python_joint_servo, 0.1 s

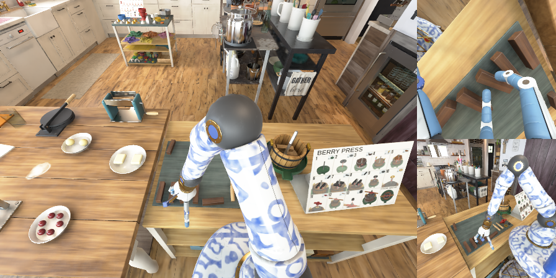R joints -30 34 11 131 4 0 18, 357 277 49, 14 25 -96, 95 25 20, 97, tips 0 -117 122, 23 13 147, -23 13 147. Torso joints 572. Base. Camera 19 153 796, 68 1 -74, 2 -100 0
arm.servo_j([-0.518, 0.598, 0.190, 2.285, 0.064, 0.000, 0.323])
arm.gripper.move(0.097)
arm.move_thumb(0.000, -0.117, 0.122)
arm.move_index(0.023, 0.013, 0.147)
arm.move_middle(-0.023, 0.013, 0.147)
torso.move(0.572)
base.move(0.000, 0.000, 0.000)

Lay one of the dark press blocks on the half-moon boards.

arm.servo_j([-0.515, 0.653, 0.189, 2.276, 0.059, -0.044, 0.316])
arm.move_thumb(0.000, -0.116, 0.123)
